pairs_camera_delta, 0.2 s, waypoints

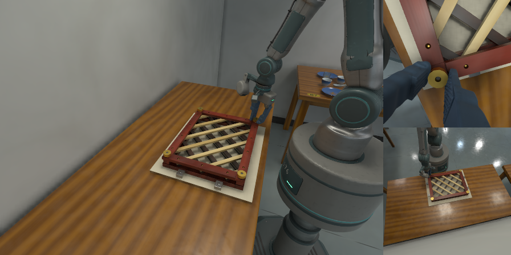R 286 -45 969, -6 79 61, -59 -52 61, 26. Base. Camera 576, 2 -83 -56

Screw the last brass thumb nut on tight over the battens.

position x=+5 y=-2 z=+3 rotation rx=+0.0 ry=+22.3 rz=+15.3 grip=-9 | base forward=+0 left=+0 turn_left=+0.0
